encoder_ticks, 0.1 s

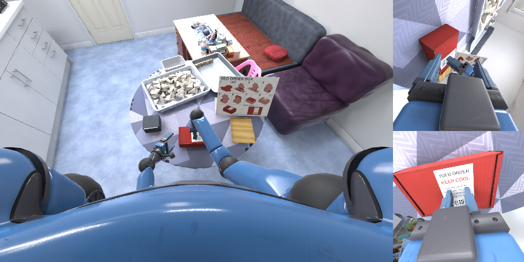R joints -27 19 74 -1 -93 23, 507 -4 81, 1 -1 -100, 7 -100 1, 30. L joints 7 -30 117 48 -39 46, 420 152 164, 80 -37 -47, 51 0 86, 81. Torso joints 740. Base. Head 0 62. Camera 94 0 897, 47 0 -88, 0 -100 0
1744,2268,2887,2039,995,2308,30,2128,1701,3384,2590,1599,2571,81,740,0,0,2048,2047,2753

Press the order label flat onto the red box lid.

1744,2272,2877,2038,1000,2309,30,2126,1703,3382,2584,1601,2577,80,740,0,0,2048,2047,2753
